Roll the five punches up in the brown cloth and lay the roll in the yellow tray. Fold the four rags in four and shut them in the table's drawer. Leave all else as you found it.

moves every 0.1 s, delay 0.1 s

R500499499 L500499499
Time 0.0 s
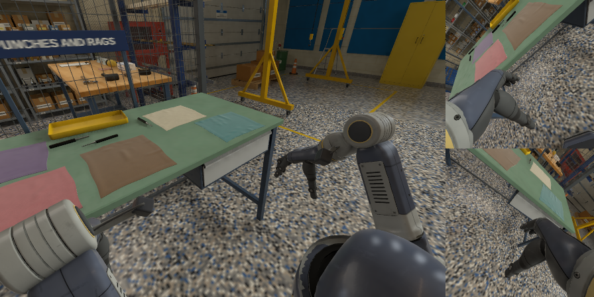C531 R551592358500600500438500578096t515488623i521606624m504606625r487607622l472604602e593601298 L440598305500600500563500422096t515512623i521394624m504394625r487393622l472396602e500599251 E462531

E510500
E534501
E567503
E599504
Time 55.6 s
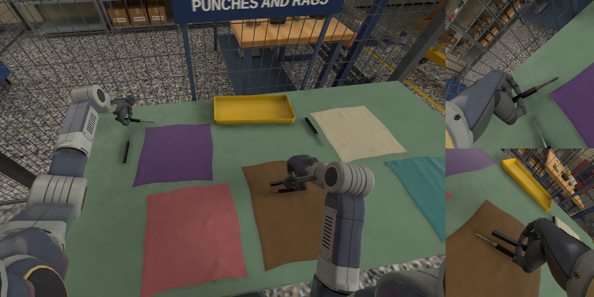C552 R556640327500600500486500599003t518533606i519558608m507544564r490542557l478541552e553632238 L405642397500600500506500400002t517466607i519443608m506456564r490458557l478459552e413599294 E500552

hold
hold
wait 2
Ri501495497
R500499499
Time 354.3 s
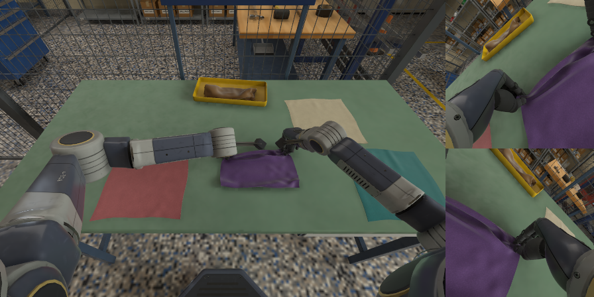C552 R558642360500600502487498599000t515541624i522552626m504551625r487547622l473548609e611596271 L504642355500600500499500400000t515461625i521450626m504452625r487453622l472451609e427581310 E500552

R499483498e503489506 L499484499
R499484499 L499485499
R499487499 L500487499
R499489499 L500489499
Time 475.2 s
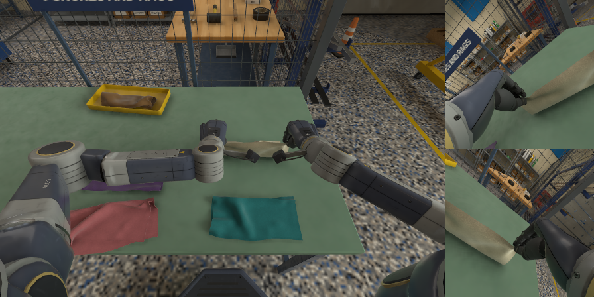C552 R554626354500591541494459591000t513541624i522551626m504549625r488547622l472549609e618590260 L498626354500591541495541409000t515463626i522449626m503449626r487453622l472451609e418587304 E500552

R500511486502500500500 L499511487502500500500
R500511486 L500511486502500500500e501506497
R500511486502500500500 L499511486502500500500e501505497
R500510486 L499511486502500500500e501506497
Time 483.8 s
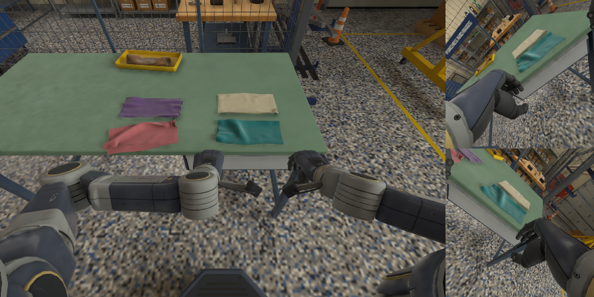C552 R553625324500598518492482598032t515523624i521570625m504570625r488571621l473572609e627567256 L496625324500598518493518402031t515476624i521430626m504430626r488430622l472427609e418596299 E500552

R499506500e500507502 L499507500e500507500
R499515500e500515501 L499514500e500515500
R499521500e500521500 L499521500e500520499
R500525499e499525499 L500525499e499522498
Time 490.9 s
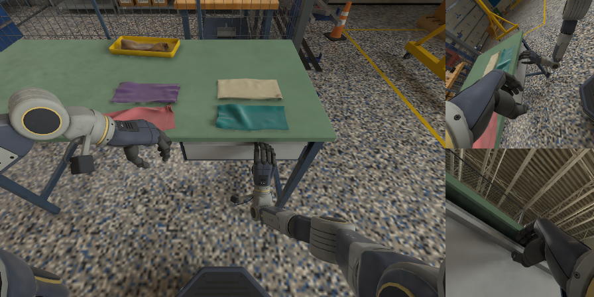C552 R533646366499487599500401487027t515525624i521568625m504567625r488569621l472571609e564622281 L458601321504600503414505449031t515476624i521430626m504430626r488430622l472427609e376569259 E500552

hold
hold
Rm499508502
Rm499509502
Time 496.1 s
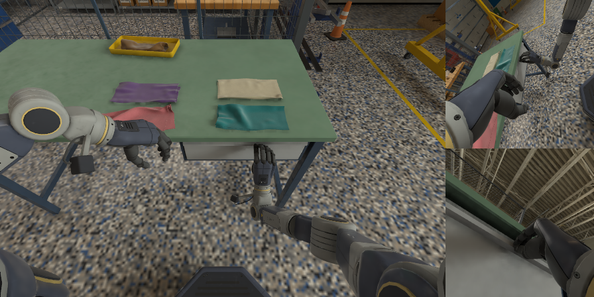C552 R533646366499488599500401488000t514543624i521552626m504553624r487551621l473552609e565622280 L458601321504600503414505449031t515476624i521430626m504430626r488430622l472427609e376569258 E500552

Rt504527487i499485493m500494498
R501499505t504528487i498484493r500496500l500497500
Rt503522490i497487494m500497499
Rt502514494i494493497m500499499r500499500l500498500
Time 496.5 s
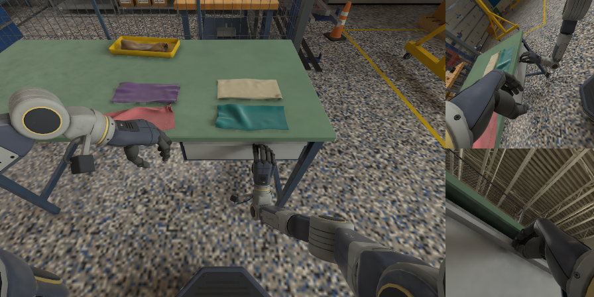C552 R532646366498487599501401487000t515554621i525545623m504551624r487548621l473550609e564622281 L458601321504600503414505449031t515476624i521430626m504430626r488430622l472427609e376569259 E500552

Rm501498499r500503500l500503500
Rt503509496i498494497m501497499l500503500
Rt504510495i498493497
Rt504511495e499496506
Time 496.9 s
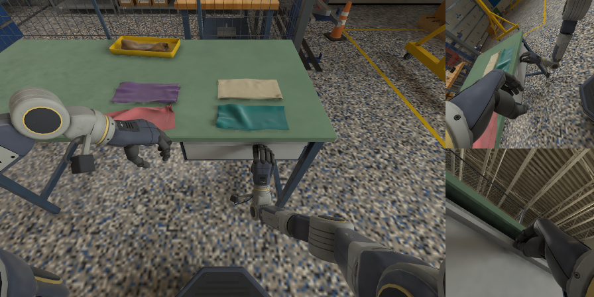C552 R532646366498488599500401488000t514554620i521547624m504552624r487551621l473553609e564622280 L458601321504600503414505449031t515476624i521430626m504430626r488430622l472427609e376569259 E500552

R503498505t504512494i498492497m501496499
Rt503508495i499494497m500497499e499494511
Rt502500499i500499500m500499501
R503498502t501497500i501501501m500502501r500501500l500502500e502495508
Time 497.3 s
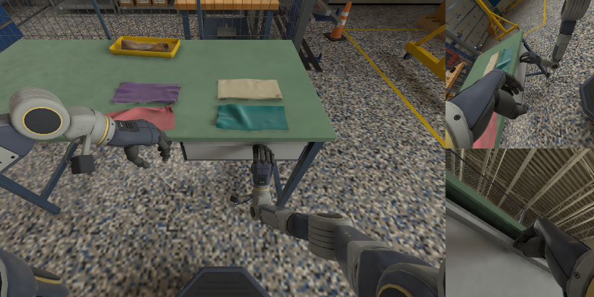C552 R532646366498488599500401488000t513553620i521546624m503552624r487551621l473553609e564620283 L458601321504600503414505449031t515476624i521430626m504430626r488430622l472427609e376569259 E500552

R503499494t500485503i503512504m499510503r500509501l498509502e509498501
R502499484t499472503i503526504m498524503r500519501l498519502
R501501475t499466503i503529504m498525503r500522501l499525500
R501501472500500499500t500469501i502523501m501515500r500521499l501519499
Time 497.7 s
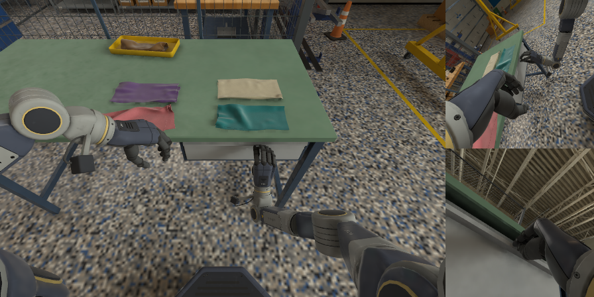C552 R533646361499488599500401488013t512536623i524561628m502567627r487564622l470566611e569620280 L458601320504600503414505449031t515476624i521430626m504430626r488430622l472427609e376569258 E500552

R501501475500500495500t501483500i500515499m502509499l502511498
R501501482500501491500i498511498l502505499
R502500490499501488500i497505497e518499489
R502500494499501485500t501499501i498504498e520499487
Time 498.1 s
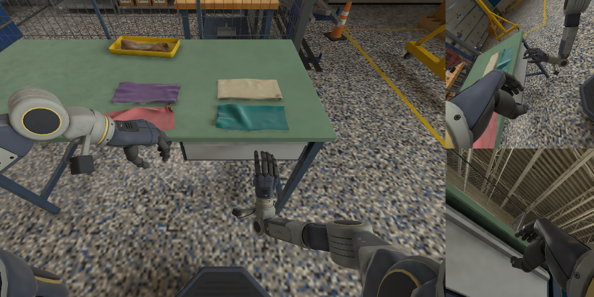C552 R533647353499489599490401489052t513513623i523579628m503580626r487580621l473582609e577621275 L458601321504600503414505449031t515476624i521430626m504430626r488430622l472427609e376569258 E500552

R502501495499501484500t501500501i499501499e520498487
R502500495498500483500i499500499e521495489
R502500494498500482500e522491493
R503501494498501481500t501501500m501500499
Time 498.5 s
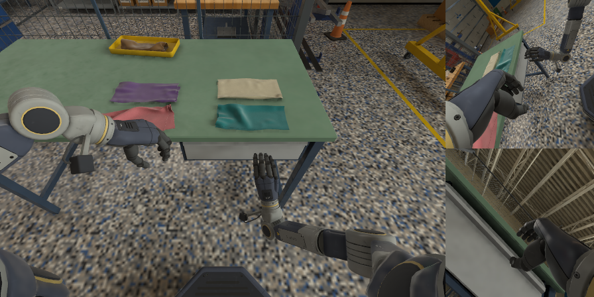C552 R534648350498492600463408492053t514513624i521580626m503581626r487581621l473583609e587619271 L458601321504600503414505449031t515476624i521430626m504430626r488430622l472427609e376569258 E500552

R503501495498501481500
R502500495499501481500
R502501495499501481500
R502501495498501481500e520487496
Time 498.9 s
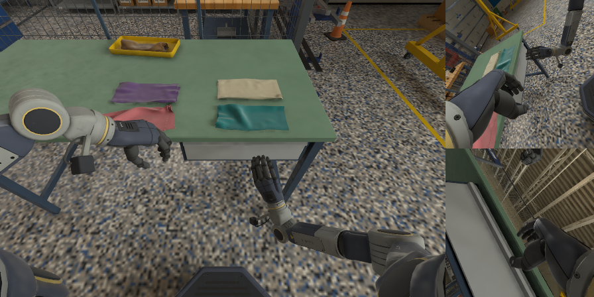C552 R534649348498495600437422495052t515513624i521580626m504581625r487581621l473583609e596613270 L458601321504600503414505449031t515476624i521430626m504430626r488430622l472427609e376569258 E500552

R502500494498501481500e520490488
R502500494498501482500e518490488
R501501495498501482500e516487494
R501501496498500481500e515486498
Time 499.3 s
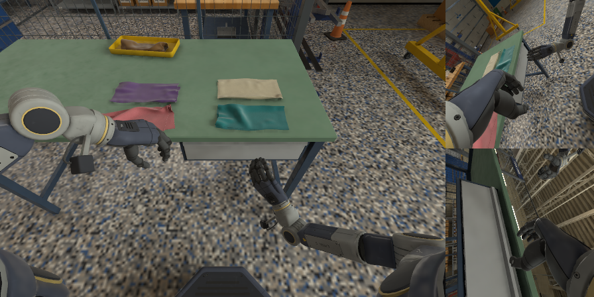C552 R535649346499499600418443499052t515513624i521580626m504581625r487581621l473583609e604608266 L458601321504600503414505449031t515476624i521430626m504430626r488430622l472427609e376569258 E500552

R501500497499500481500
R501500498500500481500
R500500499500500481500
R500500500500500481500
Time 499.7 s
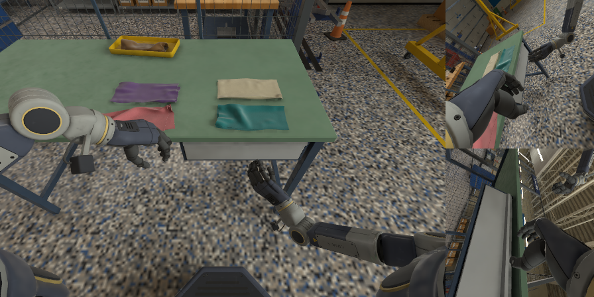C552 R535649345500500600406466500052t515513624i521580626m504581625r487581621l473583609e609602266 L458601321504600503414505449031t515476624i521430626m504430626r488430622l472427609e376569258 E500552

R501500500500500481500
R501500499500500481500
R500500499500499481500e507494493
R500500499500500481500
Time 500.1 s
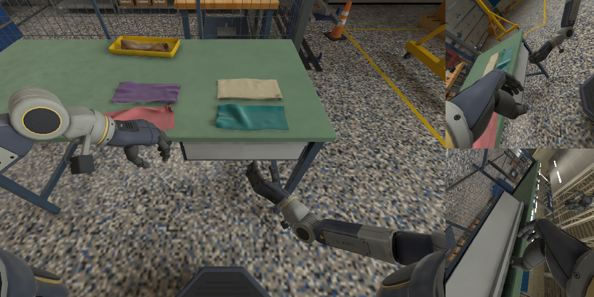C552 R535650346499500600400499499052t515513624i521580626m504581625r487581621l473583609e613598264 L458601321504600503414505449031t515476624i521430626m504430626r488430622l472427609e376569258 E500552

R500500499500500481500
R500500499500500482500
R500500500500500482500
R500500500500500481500
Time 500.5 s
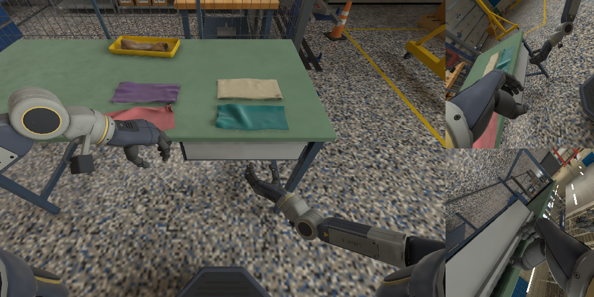C552 R535650346500500600404527500052t515513624i521580626m504581625r487581621l473583609e614599258 L458601321504600503414505449031t515476624i521430626m504430626r488430622l472427609e376569258 E500552

R501500499500500481500
R501500500500500483500e488519471
R500499501500500485500e492511487
R499498501500499486500
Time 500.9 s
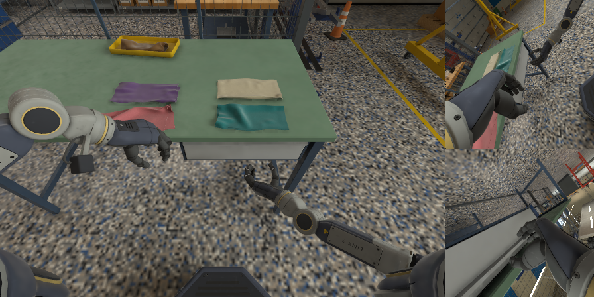C552 R536650346500500600414551500052t515513624i521580626m504581625r487581621l473583609e611605248 L458601321504600503414505449031t515476624i521430626m504430626r488430622l472427609e376569258 E500552

R499499501500499486500
R501500503500500484500
R501500504500500482500
R500499504500500480500
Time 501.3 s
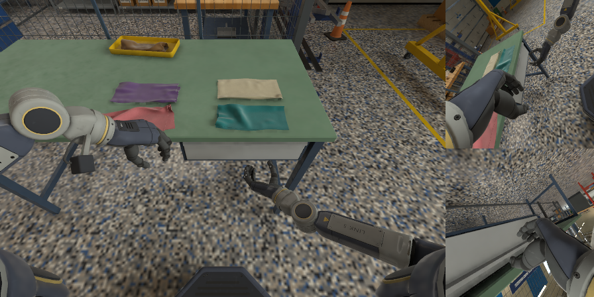C552 R535650347499500600426567499052t515513624i521580626m504581625r487581621l473583609e614594266 L458601321504600503414505449031t515476624i521430626m504430626r488430622l472427609e376569258 E500552

R500499503500500480500
R500499503500501481500
R501499504500501482500
R500498504500500482500
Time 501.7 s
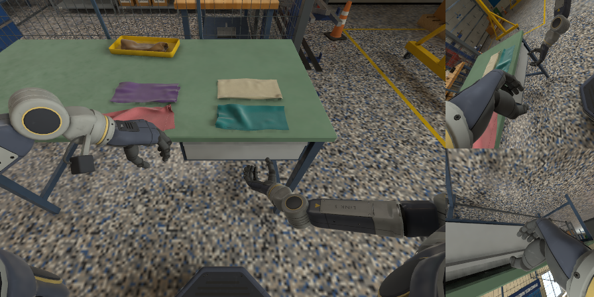C552 R535650349499500600449586499052t515513624i521580626m504581625r487581621l473583609e610585284 L458601321504600503414505449031t515476624i521430626m504430626r488430622l472427609e376569258 E500552

R500498504500500482500
R500498503500500484500
R500499503500501485500
R501499503501501486500
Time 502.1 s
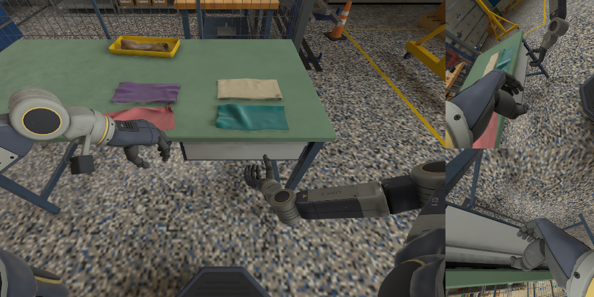C552 R535649351499500600473596499052t515513624i521580626m504581625r487581621l473583609e603581295 L458601320504600503414505449031t515476624i521430626m504430626r488430622l472427609e376569258 E500552

R500499502500500488500
R500499502500500489500
R501499502500500490500
R501499502500500491500
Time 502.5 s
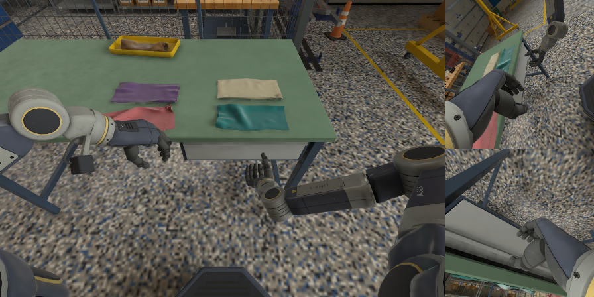C552 R535649352499500600491600500052t515513624i521580626m504581625r487581621l473583609e597580300 L458601320504600503414505449031t515476624i521430626m504430626r488430622l472427609e376569258 E500552

R500499501500501492500
hold
hold
hold
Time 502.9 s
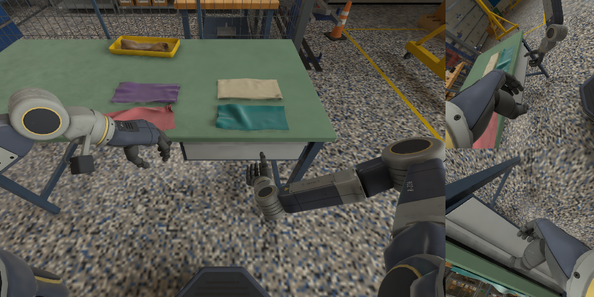C552 R535649353500500600500600500052t515513624i521580626m504581625r487581621l473583609e595579302 L458601320504600503414505449031t515476624i521430626m504430626r488430622l472427609e376569258 E500552

Rt506503501i500505500m500501501
Rt533520498i501518498m500511501r500506501l499501500
Rt551543484i503546486m500534501r499524500l496510497
Rt547562466i505551477m500555490r497546490l492522491
Rt515568455i504537479m500553481r496548482l490530484
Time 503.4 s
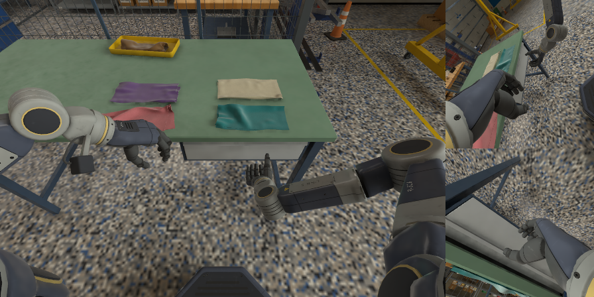C552 R535649353500500600500600500053t558541617i523613620m504604628r487597622l470589608e595579302 L458601320504600503414505449031t515476624i521430626m504430626r488430622l472427609e376569258 E500552

Rt489552463i502517487r497533483l492526483
Rt484528481i501509491m500515488r498515489
Rt493509493i500502497m500507493r499508492l498509492
Rt498501501i499483509m500493504r500500499l499503497
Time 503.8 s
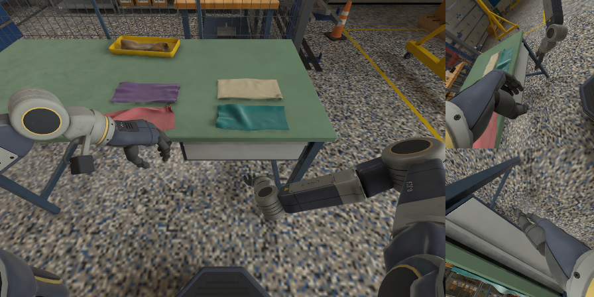C552 R535649353500500600500600500028t559602575i526641599m504649606r483640603l461620589e595579302 L458601320504600503414505449031t515476624i521430626m504430626r488430622l472427609e376569258 E500552

Rt503497503i497457513m500466514r502480510l501491506
Rt501496504i497451504m501446509r503454512l505470512
Rt502496503i498461494m501450497r503452504l506457505
Rt502497502i499480493m500469492r502464495l505464497
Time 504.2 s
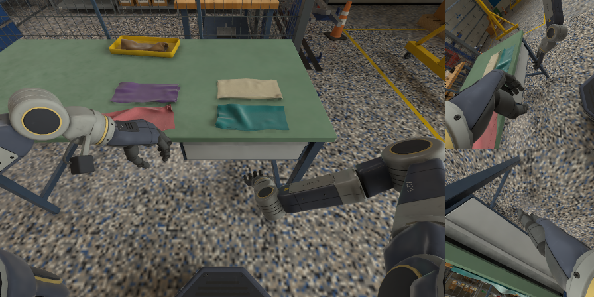C552 R535649353500500600500600500000t562598578i523589608m505597617r486598613l465591599e595579302 L458601320504600503414505449031t515476624i521430626m504430626r488430622l472427609e376569258 E500552

Rt502497503i500492497m500488495r501482494l503479494
Rt502498501m500496498
Rt502498500r500495497l501496497
R501498503
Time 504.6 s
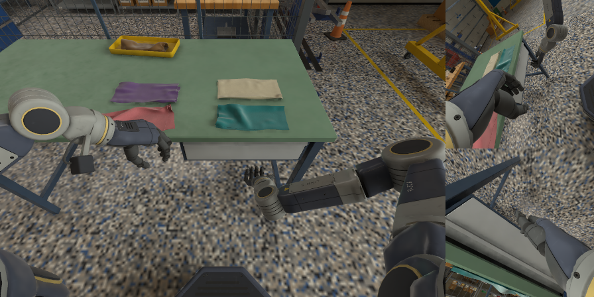C552 R535649353500500600500600500000t563596580i523581605m505584611r487580607l468570592e595579302 L458601320504600503414505449031t515476624i521430626m504430626r488430622l472427609e376569258 E500552

R501496509
R500495514l500499500
R500495517
R500494519
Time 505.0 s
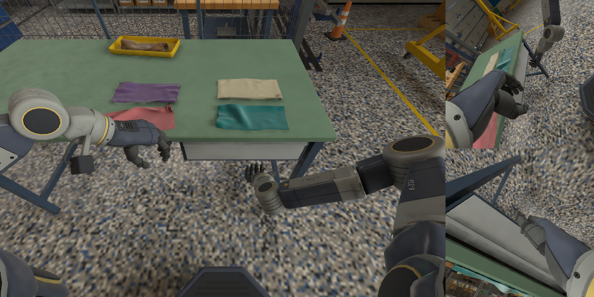C552 R535648358500500600500600500000t564596580i523581605m505584611r487578605l468569591e594577303 L458601320504600503414505449031t515476624i521430626m504430626r488430622l472427609e376569258 E500552

R500493519
R500493519
R501492519
R501492516
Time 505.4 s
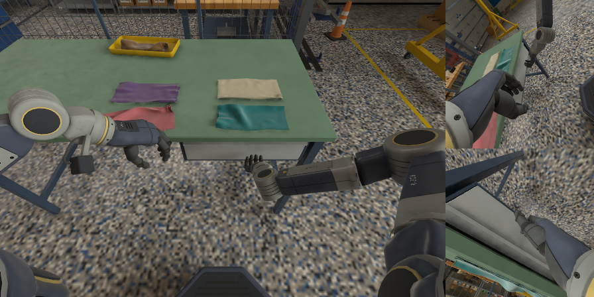C552 R535645368500500600500600500000t564596580i523581605m505584611r487578605l469568591e593574305 L458601320504600503414505449031t515476624i521430626m504430626r488430622l472427609e376569258 E500552

R500493513
R500494509
R500497503
hold
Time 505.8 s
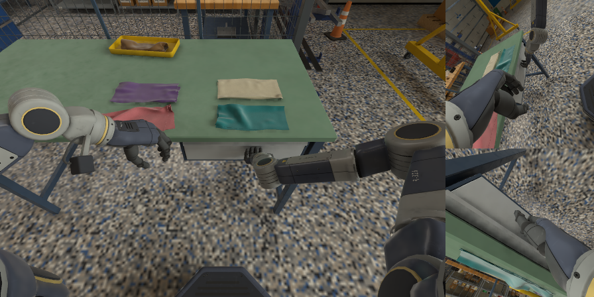C552 R535642372500500600500600500000t564596580i523581605m505584611r487578605l469568591e593572306 L458601320504600503414505449031t515476624i521430626m504430626r488430622l472427609e376569258 E500552

hold
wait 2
R500498499
R501497499
R501496500
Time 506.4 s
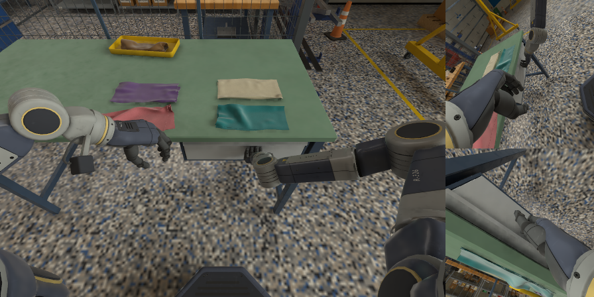C552 R535642372500500600500600500000t564596580i523581605m505584611r487578605l469568591e593572306 L458601320504600503414505449031t515476624i521430626m504430626r488430622l472427609e376569258 E500552

R500496500
R500495499
R500495499
R501495499
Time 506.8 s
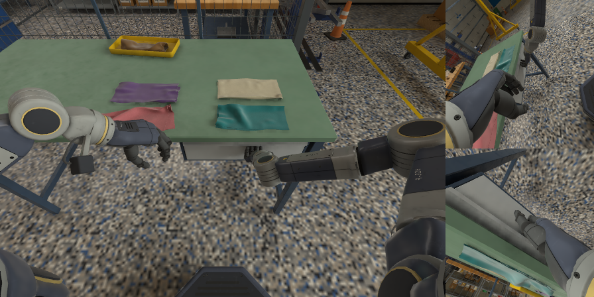C552 R535640372500500600500600500000t564596580i523581605m505584611r486579605l469568591e593570306 L458601320504600503414505449031t515476624i521430626m504430626r488430622l472427609e376569258 E500552

R501495500r500499500
R501495500
R500494500501500500500i500499500r501496500
R500495501m500499500
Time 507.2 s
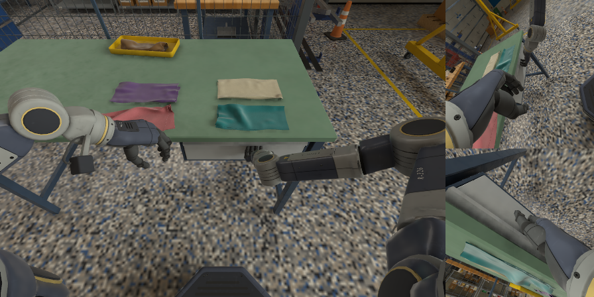C552 R535639371499501600500600499000t564596580i523582605m505586611r486582606l469568591e593569306 L458601320504600503414505449031t515476624i521430626m504430626r488430622l472427609e376569258 E500552

Rm500498500r501494499
R501496501i500497500m500497500r500493499
Rr500492499
Ri500496499r500491499
Ri500496499m500496500
Ri500496499r501490498
Ri500496499
R501495500r501490498
R501495499r500490497
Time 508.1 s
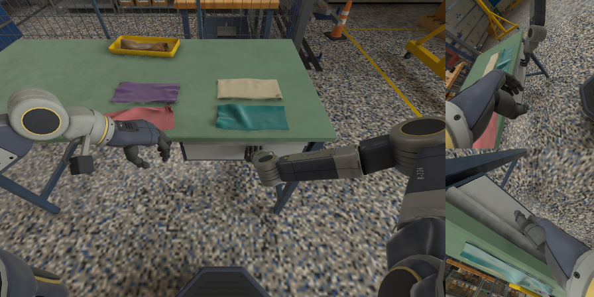C552 R535640371499501600501600499000t564596580i523580605m505584612r487581607l469568591e593570306 L458601320504600503414505449031t515476624i521430626m504430626r488430622l472427609e376569257 E500552

R501494498r500490497
R500495498r500490497
R500495498i500501501r500489497
R500498497i500502501m499495499r500503501
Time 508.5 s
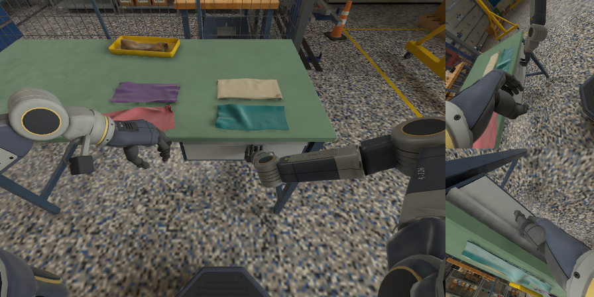C552 R535639370499500600500600500000t564596580i523578604m505586612r487571603l469568591e594569306 L458601320504600503414505449031t515476624i521430626m504430626r488430622l472427609e376569258 E500552

R501498497r500507502
R501499496m500494498r500507502
R500499496i500501500m500494498r500504501
hold
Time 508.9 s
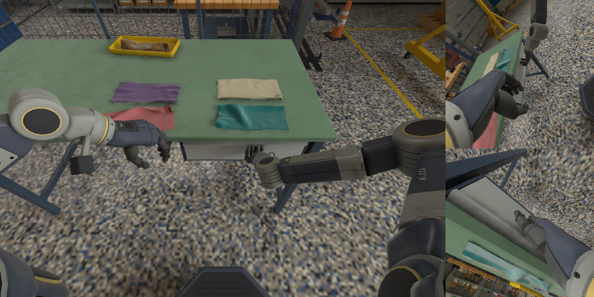C552 R535638369499500600500600500000t564596580i523580605m504582610r487578606l469568591e594569305 L458601320504600503414505449031t515476624i521430626m504430626r488430622l472427609e376569258 E500552

Rm500499500
R500500499m500503501
hold
hold
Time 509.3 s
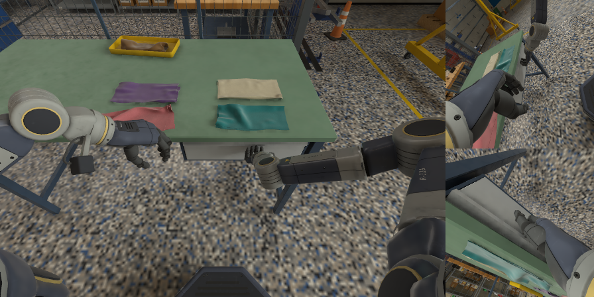C552 R535638369499500600500600500000t564596580i523580605m504583611r487578606l469568591e594569305 L458601320504600503414505449031t515476624i521430626m504430626r488430622l472427609e376569258 E500552

R501502499
R501505498
R500507498
R500508499
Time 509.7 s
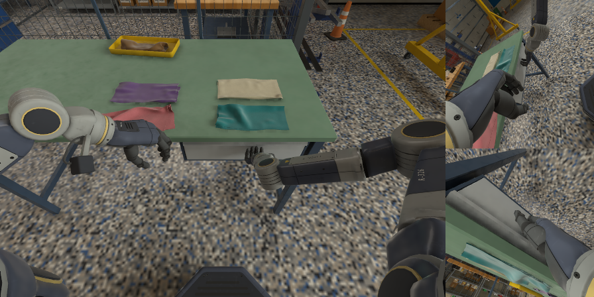C552 R535640369499500600500600500000t564596580i523580605m504583611r487578606l469568591e594571305 L458601320504600503414505449031t515476624i521430626m504430626r488430622l472427609e376569258 E500552

R500506502
R501502506
R501500508
R501499508
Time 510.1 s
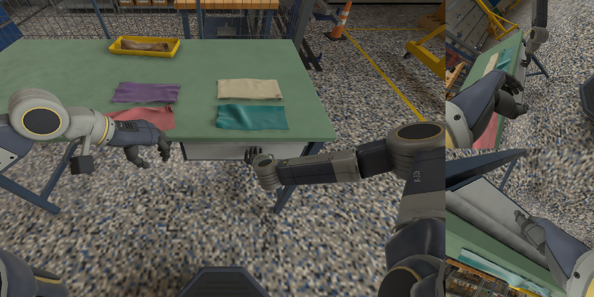C552 R535642371500500600500600500000t564596580i523580605m504583611r487578606l469568591e593572306 L458601320504600503414505449031t515476624i521430626m504430626r488430622l472427609e376569258 E500552

R500497505
R500495502
Rm501501501
hold
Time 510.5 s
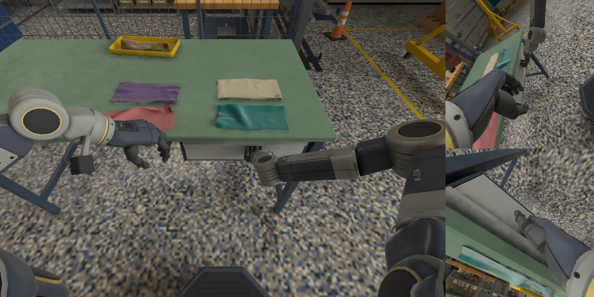C552 R535641372499500600500600500000t564596580i523580605m504584610r487578606l469568591e593571306 L458601320504600503414505449031t515476624i521430626m504430626r488430622l472427609e376569258 E500552

R501498501
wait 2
R501497501m500500502
R501496501
R501495501
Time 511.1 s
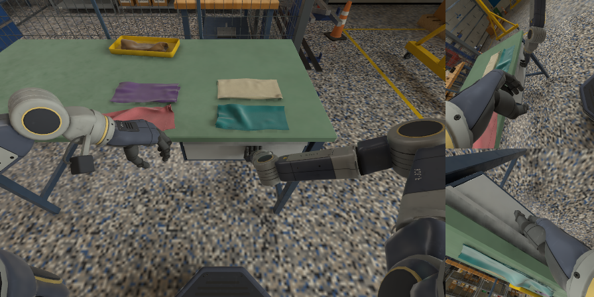C552 R535641372499501600500600499000t564596580i523580605m505585611r487579606l469568591e593571306 L458601320504600503414505449031t515476624i521430626m504430626r488430622l472427609e376569258 E500552

R501493501
R501493501
R501493501r500496499
R501492501m499498500
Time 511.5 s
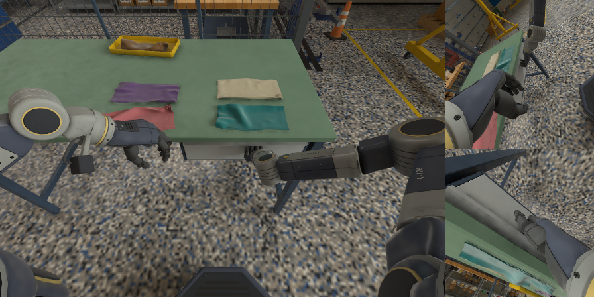C552 R535640372499501600500600499000t564596580i523582605m505586612r487582606l469568591e593570306 L458601320504600503414505449031t515476624i521430626m504430626r488430622l472427609e376569258 E500552

R501491501i500498500r500494499
Ri500497499m500496499r500493499
Ri500496499r500492498
Ri500495499m500495498r500491498
Rm500494498r500490498
Ri499494499r500489498
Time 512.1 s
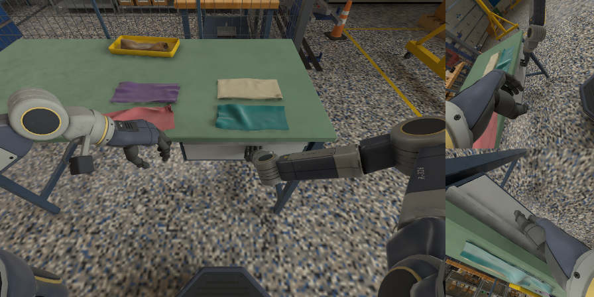C552 R535639371499501600501600499000t564596580i523582605m504586611r486582606l469568591e593569306 L458601320504600503414505449031t515476624i521430626m504430626r488430622l472427609e376569257 E500552

R501492502m500494499r500489498
R501492501r501488497
R501491500i500494499r501488497
R501491500r501488497
R501491501m501495499r501488497
